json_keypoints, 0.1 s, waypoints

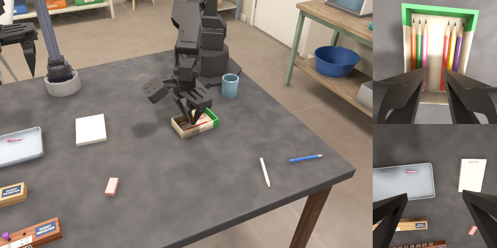R 235 -62 184, -3 4 -100, -3 100 4, 66. L 324 309 27, 0 0 -100, 98 19 0, 20. Camera 904 111 513, -74 24 -63, 32 95 -2
{"right": {"points": [237.8, -66.8, 304.1, 235.9, -105.2, 182.6, 233.4, -19.3, 185.9]}, "left": {"points": [323.4, 308.2, 146.9, 343.4, 312.4, 27.0, 303.9, 304.8, 26.9]}}

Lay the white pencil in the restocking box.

{"right": {"points": [238.1, -66.0, 303.4, 235.9, -105.1, 182.1, 233.3, -19.2, 185.0]}, "left": {"points": [328.9, 309.5, 159.3, 350.2, 313.4, 39.6, 310.3, 305.4, 39.1]}}
